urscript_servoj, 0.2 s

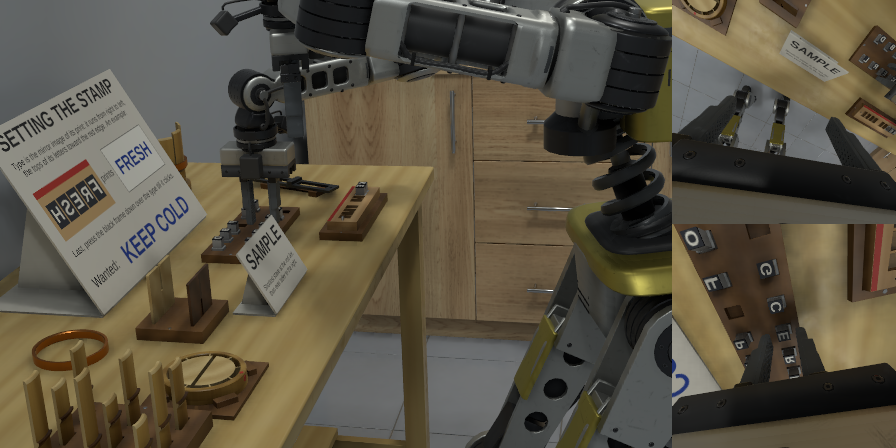R joints 49 55 -56 88 -112 88 -47, 462 -346 825, 0 0 -100, -96 28 0, 29. L joints 103 1 -87 83 -77 95 -98, 397 -74 1058, 0 0 -100, 0 -100 0, 110. Torso joints 414. Base. Camera 384 1370 1427, -2 -94 -34, -100 4 -6
servoj([0.8484, 0.9566, -0.9732, 1.5275, -1.9598, 1.5290, -0.8279]) # right
rq_move(187) # right
servoj([1.8051, 0.0182, -1.5176, 1.4402, -1.3454, 1.6563, -1.7025]) # left
rq_move(0) # left
set_torso([0.414])
set_base([0.000, 0.000, 0.0000])

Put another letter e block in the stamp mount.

servoj([0.8338, 0.9470, -0.9812, 1.5102, -1.9719, 1.5053, -0.8323]) # right
